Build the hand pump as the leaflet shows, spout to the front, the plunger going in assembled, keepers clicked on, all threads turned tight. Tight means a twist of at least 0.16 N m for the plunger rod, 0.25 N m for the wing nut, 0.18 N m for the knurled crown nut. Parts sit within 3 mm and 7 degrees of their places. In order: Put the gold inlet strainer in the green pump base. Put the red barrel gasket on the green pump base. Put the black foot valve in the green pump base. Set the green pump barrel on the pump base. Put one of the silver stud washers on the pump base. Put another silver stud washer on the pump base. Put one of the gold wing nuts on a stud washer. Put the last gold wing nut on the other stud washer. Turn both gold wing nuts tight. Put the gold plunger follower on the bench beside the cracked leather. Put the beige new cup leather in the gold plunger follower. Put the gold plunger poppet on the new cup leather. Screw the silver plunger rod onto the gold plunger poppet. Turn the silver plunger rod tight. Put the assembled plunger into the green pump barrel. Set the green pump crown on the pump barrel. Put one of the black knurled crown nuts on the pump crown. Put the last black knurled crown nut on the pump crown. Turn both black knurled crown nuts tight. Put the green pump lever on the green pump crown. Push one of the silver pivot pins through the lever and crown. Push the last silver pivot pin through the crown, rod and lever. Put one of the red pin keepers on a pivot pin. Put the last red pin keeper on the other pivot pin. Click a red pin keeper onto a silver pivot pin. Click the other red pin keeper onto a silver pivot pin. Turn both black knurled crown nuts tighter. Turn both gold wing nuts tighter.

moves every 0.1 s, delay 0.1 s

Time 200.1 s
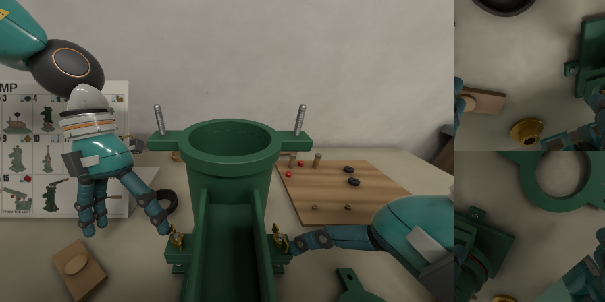C530 R531558264470595498546513412126t500427646i512574647m488574647e622495253 L460560294519594471595475481126t500570647i512426647m488426647e405451279 E500530

R488500499 L510501504t500505499
R488500502t500499500 L511500501t500506498
R489500506t500497499 L511500498t500506498
R491500508t500496499 L511500496t500507497
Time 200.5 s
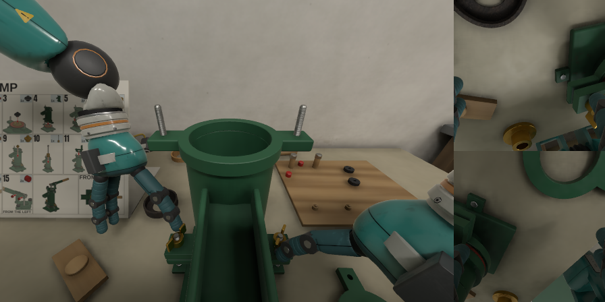C530 R526558264469595498547513412126t500429647i512574647m488574647e618498256 L464560295519594471595475481126t500571647i512426647m488426647e409452281 E500530

R493500509t500495498 L510500493t500508497
R496500511 L508500490t500507497
R498500512t500494498 L505500490
R500500511t500493497 L502500490
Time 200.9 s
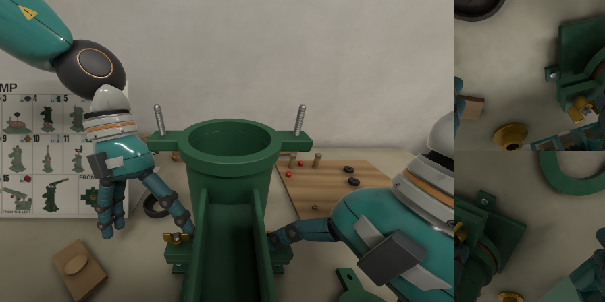C530 R524558267469595498547513413126t500429647i512574647m488574647e615499258 L468560292520594471595475482126t500577645i512426647m488426647e411452282 E500530

R502500510t500493497 L500500490
R504500510t500493497 L498500491t500501499
R505500509 L498501493
Rt500493497 Lt500499500
